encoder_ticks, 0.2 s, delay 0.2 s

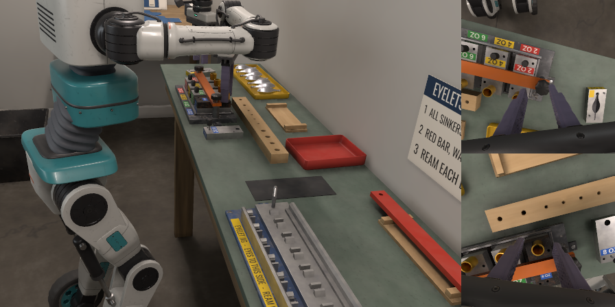R joints 90 21 -87 96 -90 93 -64, 444 -53 69, 0 0 -100, -66 -75 0, 57. L joints 110 39 -106 95 -75 86 -123, 484 192 121, 0 0 -100, -6 100 0, 42. Torso joints 351. Base. Camera -329 -1246 566, 50 74 -44, 84 -53 6
3067,2292,1054,3144,1022,3103,1325,57,3300,2490,843,3130,1195,3023,649,42,351,0,0,2048

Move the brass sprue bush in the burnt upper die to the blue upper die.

3067,2294,1056,3143,1025,3103,1323,17,3299,2490,843,3130,1195,3023,649,42,351,0,0,2048
